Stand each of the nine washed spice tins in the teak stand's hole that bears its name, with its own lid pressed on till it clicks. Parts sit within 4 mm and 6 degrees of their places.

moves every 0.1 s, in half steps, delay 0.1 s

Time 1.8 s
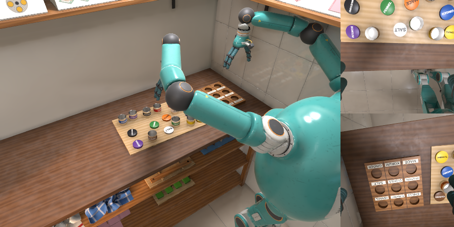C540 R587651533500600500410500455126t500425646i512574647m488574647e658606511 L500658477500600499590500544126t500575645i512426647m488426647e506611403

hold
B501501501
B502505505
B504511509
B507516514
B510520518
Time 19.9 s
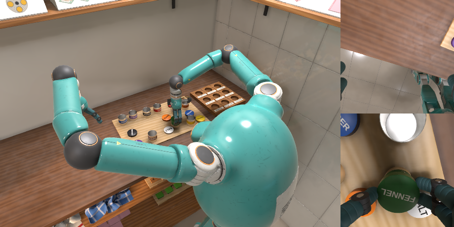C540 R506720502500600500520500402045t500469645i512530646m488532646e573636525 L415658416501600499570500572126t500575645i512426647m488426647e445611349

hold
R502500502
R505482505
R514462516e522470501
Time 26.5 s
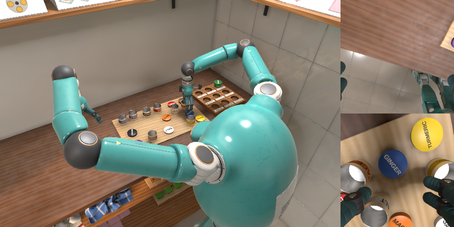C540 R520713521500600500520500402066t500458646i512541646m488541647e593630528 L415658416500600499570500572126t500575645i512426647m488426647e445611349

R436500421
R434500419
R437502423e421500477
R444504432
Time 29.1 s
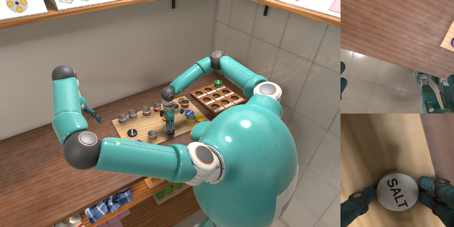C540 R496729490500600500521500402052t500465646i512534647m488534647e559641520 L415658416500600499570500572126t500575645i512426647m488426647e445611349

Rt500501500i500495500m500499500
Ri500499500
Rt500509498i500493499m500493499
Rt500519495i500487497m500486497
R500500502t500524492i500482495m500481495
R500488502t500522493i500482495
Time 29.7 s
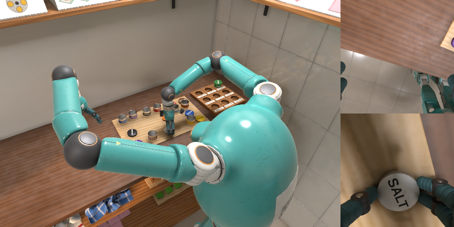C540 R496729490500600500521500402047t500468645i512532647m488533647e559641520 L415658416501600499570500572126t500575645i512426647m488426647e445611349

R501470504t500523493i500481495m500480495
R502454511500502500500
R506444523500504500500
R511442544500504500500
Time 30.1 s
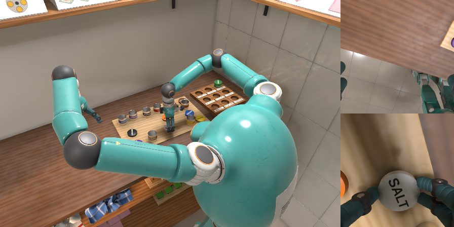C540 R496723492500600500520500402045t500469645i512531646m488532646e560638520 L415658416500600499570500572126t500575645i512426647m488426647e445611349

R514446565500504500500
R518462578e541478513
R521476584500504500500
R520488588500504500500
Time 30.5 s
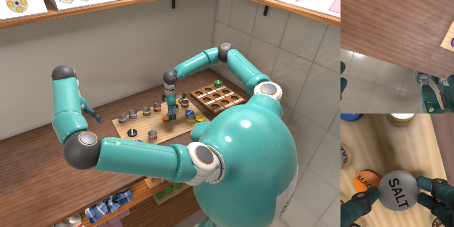C540 R499712505500600500517500401045t500469645i512531646m488532646e569632523 L415658416500600499570500572126t500575645i512426647m488426647e445611349

R520498588500504498500
R518502580500504500500
R514504565500504500500
R511506546
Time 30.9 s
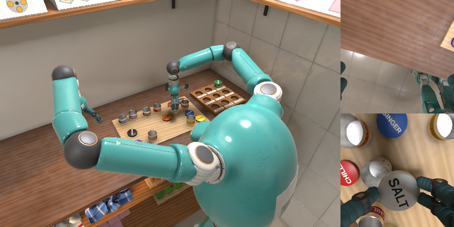C540 R504711524500600500514500401045t500469645i512531646m488532646e576633526 L415658416501600499570500572126t500575645i512426647m488426647e445611349

R505504529502502500500
R504504515
R501502506
hold
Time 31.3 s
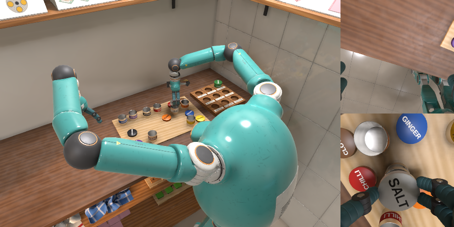C540 R505712531500600500512500401045t500469645i512531646m488532646e578634526 L415658416500600499570500572126t500575645i512426647m488426647e445611349

hold
R498510498
R498520500
R498524502
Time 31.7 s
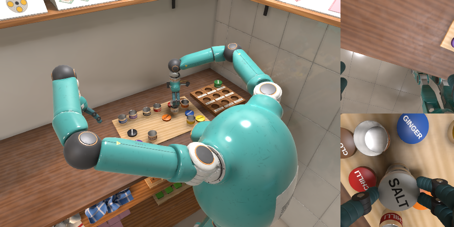C540 R505714531500600500512500401045t500469645i512531646m488532646e577634526 L415658416500600499570500572126t500575645i512426647m488426647e445611349

R498520502
R500518500
R500518498
R500518498
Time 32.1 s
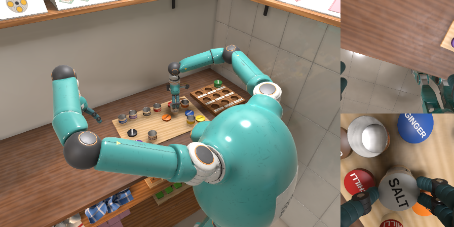C540 R505718531500600500512500401045t500469645i512531646m488532646e577637526 L415658416500600499570500572126t500575645i512426647m488426647e445611349

R500518500
R500516500
R500518500
hold
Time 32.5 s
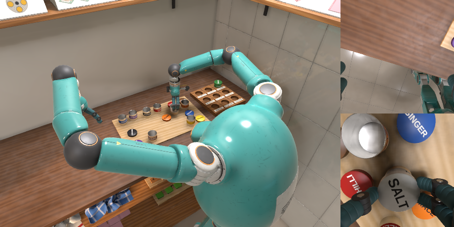C540 R505720531500600501512501401045t500469645i512531646m488532646e576638526 L415658416500600499570500572126t500575645i512426647m488426647e445611349

hold
hold
hold
R502498502
R502480502
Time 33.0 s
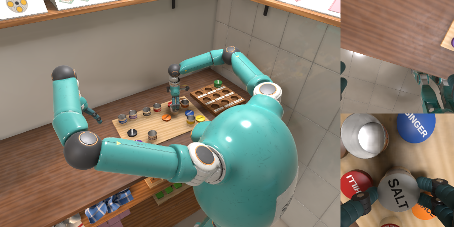C540 R505720531500600500512500401045t500469645i512531646m488532646e576638526 L415658416501600499570500572126t500575645i512426647m488426647e445611349

R500452500500502500500
R506428501
R534430516500502500500
R560444532e560464505
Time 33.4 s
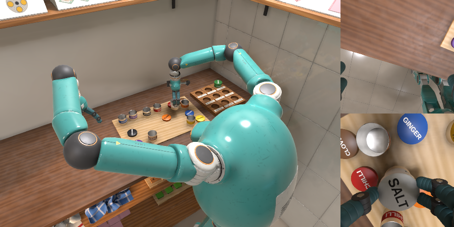C540 R506709532500600500511500401045t500469645i512531646m488532646e578634526 L415658416500600499570500572126t500575645i512426647m488426647e445611349

R578468545500502500500e574474506
R587488548500504500500e580488505
R593498549
R593502549498502498500
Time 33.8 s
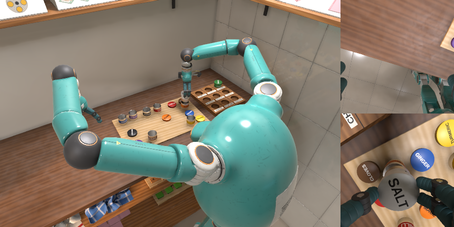C540 R524703542499600501509501400045t500469645i512531646m488532646e594628528 L415658416500600499570500572126t500575645i512426647m488426647e445611349

R589502549
R589500549500502500500
R591500549500502500500
R591500549
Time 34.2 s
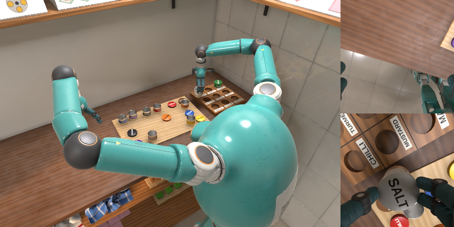C540 R544703553499600500508500400045t500469645i512531646m488532646e611628526 L415658416501600499570500572126t500575645i512426647m488426647e445611349

R591502549500502498500
R591502549500504498500
R591502551
R589502549500502500500
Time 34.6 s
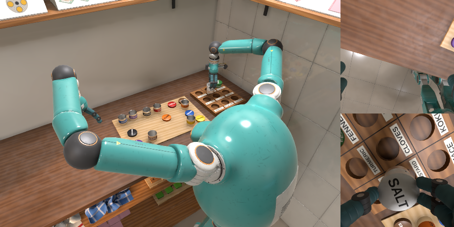C540 R565703564500600500506500400045t500469645i512531646m488532646e624629523 L415658416500600499570500572126t500575645i512426647m488426647e445611349

R589508549
R587518548500502500500
R573526540e515500492
R558528531502502500500
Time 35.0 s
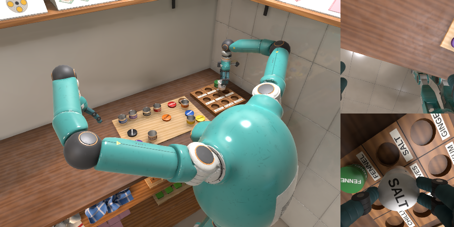C540 R584706574500600500505500400045t500469645i512531646m488532646e632630520 L415658416500600499570500572126t500575645i512426647m488426647e445611349

R535528522502502500500
R520528511
R508516503
R502504500500502500500
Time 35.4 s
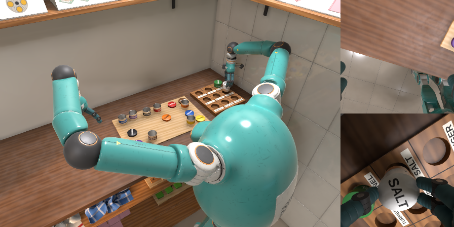C540 R592712578500600500504500400045t500469645i512531646m488532646e633630520 L415658416500600499570500572126t500575645i512426647m488426647e445611349

hold
hold
hold
R498510500
R498518500
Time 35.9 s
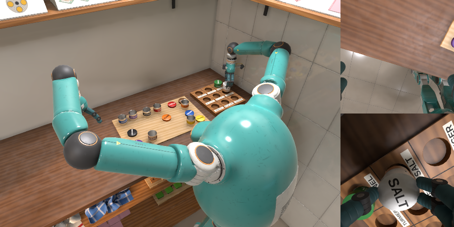C540 R592712578500600500503500400045t500469645i512531646m488532646e633631520 L415658416500600499570500572126t500575645i512426647m488426647e445611349

R500522500
R502522500
R500522500
R500520498
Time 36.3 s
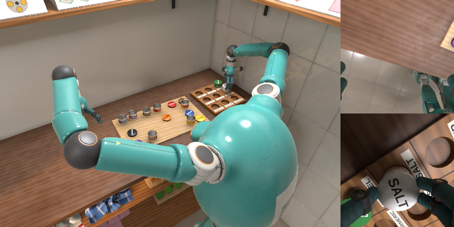C540 R592716578500600500503500400045t500469645i512531646m488532646e632632521 L415658416500600499570500572126t500575645i512426647m488426647e445611349

R500514500
R500510500
hold
hold
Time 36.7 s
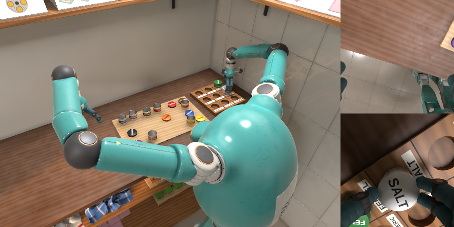C540 R592720578500600500503500400045t500469645i512531646m488532646e632633521 L415658416500600499570500572126t500575645i512426647m488426647e445611349

Rt500517495i500486497m500486497
R500500500t500506499i500495499m500495499
Rt500499500i500501500m500501500
R500496500t500498500i500502500m500502500
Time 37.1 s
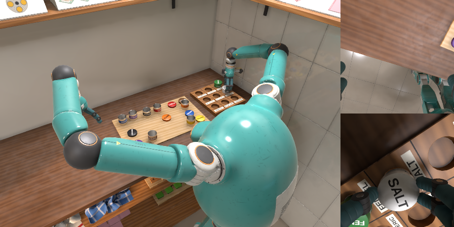C540 R592720578500600500503500400047t500468645i512531646m488532646e632633521 L415658416501600499570500572126t500575645i512426647m488426647e445611349

R497486495t500497500i500503500m500503500
R490476488500498500500t500497500i500504500m500504500
R476472470t500491500i500509500m500508500
R461474449500498500500i500507500
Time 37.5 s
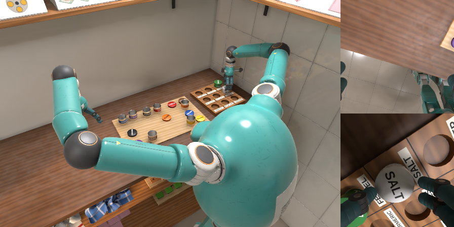C540 R590716576500600500504500400053t500464645i512535646m488536646e633632520 L415658416500600499570500572126t500575645i512426647m488426647e445611349

R446480431500498500500t500494500m500505500
R438486419500496500500
R435490415
R435494415498498500500
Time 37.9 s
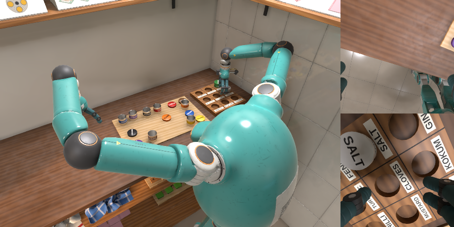C540 R578712560500600501506501400066t500458645i512541646m488541646e635629518 L415658416501600499570500572126t500575645i512426647m488426647e445611349

R437500415498498500500
R434500417500496500500e474496512
R435500415e463492514
R433500414498496500500
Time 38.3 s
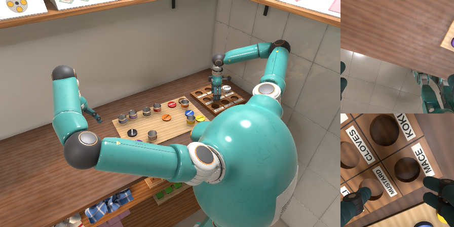C540 R563712541500600501508501400066t500457645i512541646m488541646e632628520 L415658416501600499570500572126t500575645i512426647m488426647e445611349

R435502415
R435506415500498500500
R443508428500498500500
R453508440498496500500
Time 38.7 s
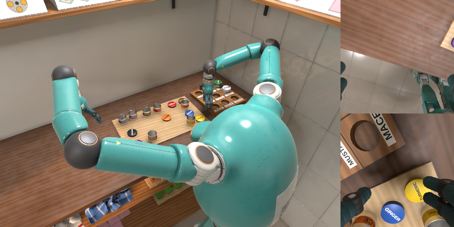C540 R549712522500600501510501401066t500457645i512541646m488541646e621628524 L415658416501600499570500572126t500575645i512426647m488426647e445611349

R466510456
R478512472
R490508486
Re496494499
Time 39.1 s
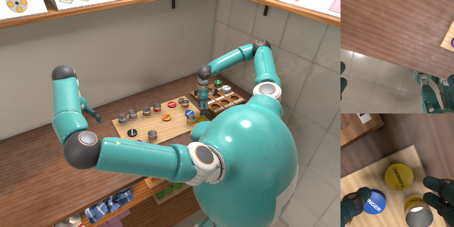C540 R542715514500600500512500401066t500457645i512541646m488541646e611630527 L415658416500600499570500572126t500575645i512426647m488426647e445611349

R500500500
hold
R500504500t500504500i500496500m500496500
R502518500t500506500
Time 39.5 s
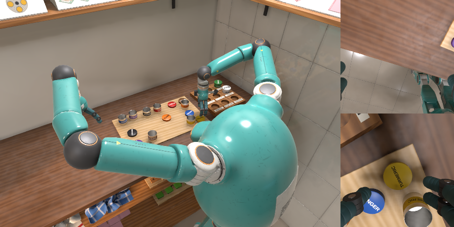C540 R542715514500600500511500401066t500457645i512541646m488541646e611630527 L415658416500600499570500572126t500575645i512426647m488426647e445611349

R502536500t500503500
R502546502t500507500i500495500m500495500
R500544502t500514498i500489499m500489499
R498540500t500500501i500500501m500499500
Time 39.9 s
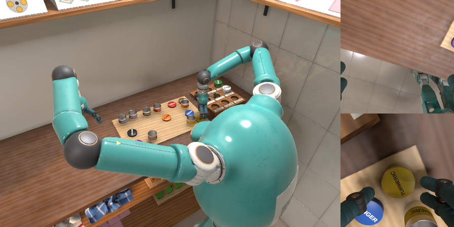C540 R542723514500600500511499401055t500464645i512536646m488537646e609633528 L415658416501600499570500572126t500575645i512426647m488426647e445611349

R500534500t500496501
R500522500t500492501m500505501
R500514500i500503500
hold
